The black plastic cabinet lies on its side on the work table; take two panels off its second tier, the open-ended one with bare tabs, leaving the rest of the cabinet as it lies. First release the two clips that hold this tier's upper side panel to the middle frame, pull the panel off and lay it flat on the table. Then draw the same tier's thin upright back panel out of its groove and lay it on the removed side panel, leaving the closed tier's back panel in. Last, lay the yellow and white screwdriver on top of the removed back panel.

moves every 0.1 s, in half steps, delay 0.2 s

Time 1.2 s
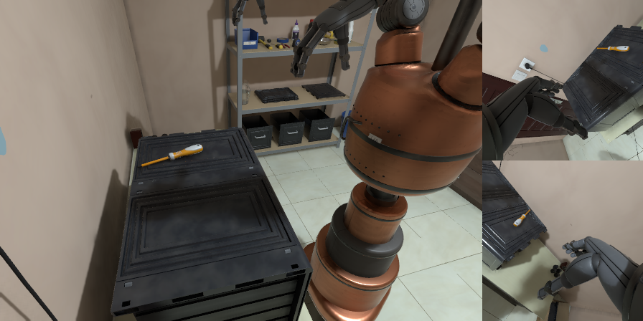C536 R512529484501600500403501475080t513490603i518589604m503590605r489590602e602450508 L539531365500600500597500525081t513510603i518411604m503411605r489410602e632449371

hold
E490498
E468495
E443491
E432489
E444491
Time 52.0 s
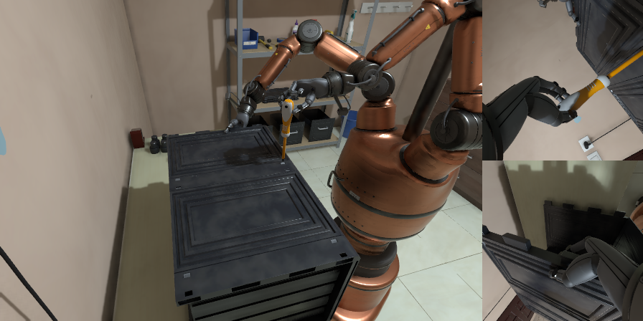C536 R491618454448500414500600501013t512522604i517548605m500548605r489548602e569547521 L535569404435534432574505433023t513480605i520445605m505444605r492464547e643506427

L499504502e495498497
L500504500e496498493
L500506500e495500495
Le496500499
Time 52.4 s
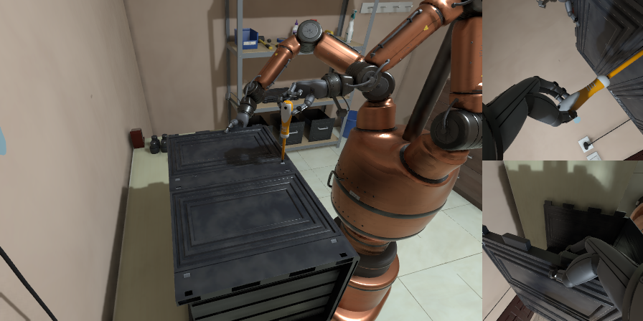C536 R491618454449500414500600500013t512522604i517547605m500548604r489548602e569547522 L534570404435534432574505433023t512480605i520445605m505444605r492464547e642506427

Rt505543475i499474486m504486493 L501506502
hold
L500506500
L500506500
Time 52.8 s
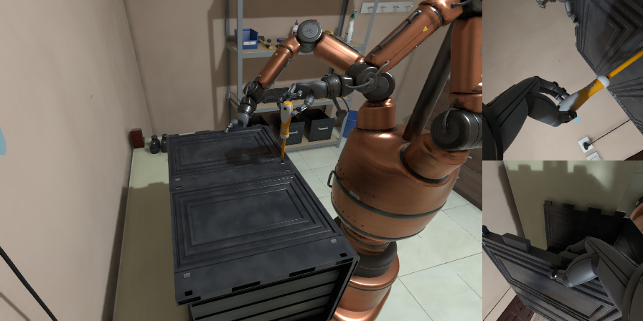C536 R491619454448500414500600500013t512521604i517547605m500547605r489548602e569547522 L534570404435534432574505433023t512480605i520445605m505444605r492464547e641506426

hold
L502508501
hold
R500500500500500500500 L500500500500500500500
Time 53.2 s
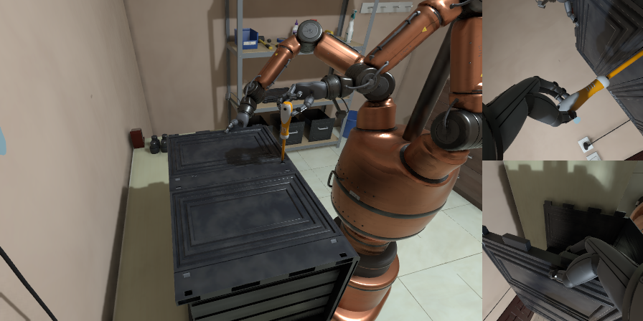C536 R491619454448500414500600500013t512521604i517547605m500547605r489547602e569547522 L534571405435534432574505433023t511480604i520445605m505444605r492464547e641506426

L500500500501500498500
hold
hold
hold
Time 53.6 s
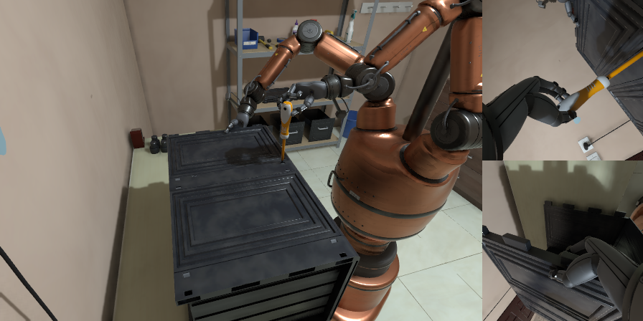C536 R491619454448500414500600501013t512521604i517547605m500547605r489547602e569547522 L534571405435534432574505432023t511480604i520445605m505444605r492464547e641506426

Rm504485491r501494498
hold
R499500502 L501500498
Rm502486492r501493497
hold
R499500504m501487493
Rm497490495 L500498500
L500490500
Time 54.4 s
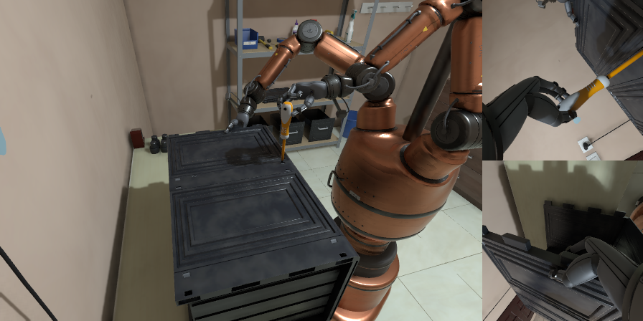C536 R491618454448500414500600500013t512521604i517547605m507547605r489548602e569547522 L534570404435534432574505432023t512480605i520445605m505444605r492464547e641506426

L501482498
R499500504m499488494 L500478500
L500478500
L500478500
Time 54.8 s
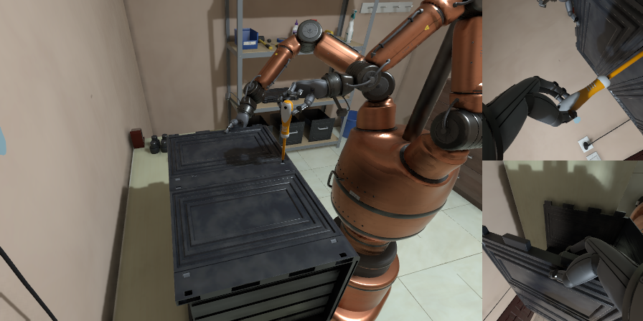C536 R491618454448500414500600500013t511521604i517547606m504548605r489548602e569547522 L534569404435534432574505433023t512480605i520445605m505444605r492464547e643505425

Rt507544475m503486493 L500484500
hold
hold
hold
